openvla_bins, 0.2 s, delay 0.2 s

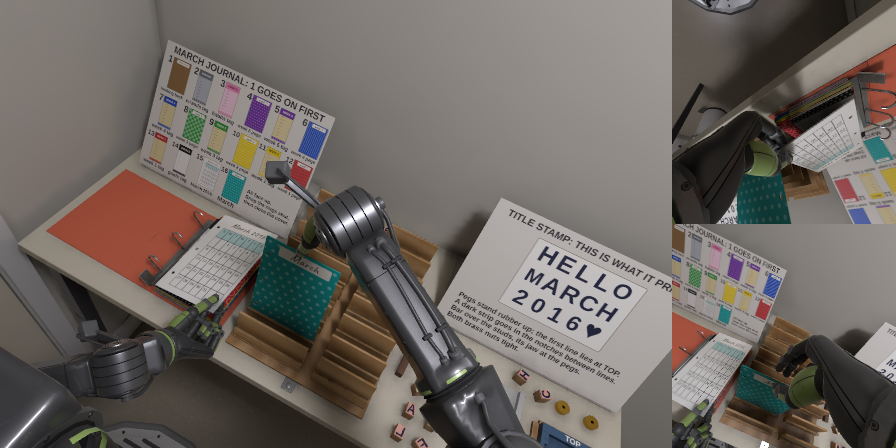R -46 33 701, -47 54 70, 41 -57 71, 16, tips 15 31 124, 24 62 125, 6 62 125, -10 40 66, -21 39 60. L -227 144 807, 44 -63 64, 3 -70 -71, 0, tips 14 -42 124, 23 -53 125, 3 -53 124, -10 -43 56, -22 -42 51. Base. Camera 824, 19 -61 -77

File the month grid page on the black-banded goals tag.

127 132 132 128 128 128 43 128 128 128 128 128 128 128 128 128 128 128 128 128 128 128 126 126 132 131 124 129 0 128 128 128 128 128 128 128 128 128 128 128 128 128 128 128 128 128 128
